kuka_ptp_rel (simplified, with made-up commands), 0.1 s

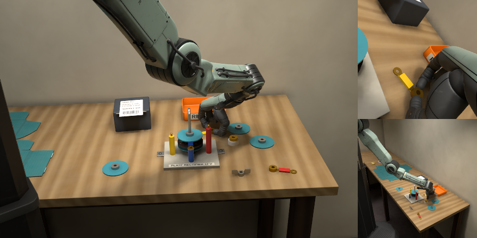R joints -16 29 41 43 -69 -95, 567 278 848, -1 5 -100, -10 99 5, 6, tips 23 37 128, 24 71 131, 8 54 76, -14 51 68. Torso joints 840. Base. Camera -135 -673 1528, 46 76 -47, 84 -54 -5

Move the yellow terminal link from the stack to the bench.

PTP_REL {A1 0.00, A2 0.10, A3 -0.28, A4 0.05, A5 0.13, A6 -0.12}
GRIP(0.0)
SET_thumb({thumb_x -0.4, thumb_y -4.2, thumb_z 2.2})
SET_index({index_x -1.0, index_y 5.0, index_z 2.8})
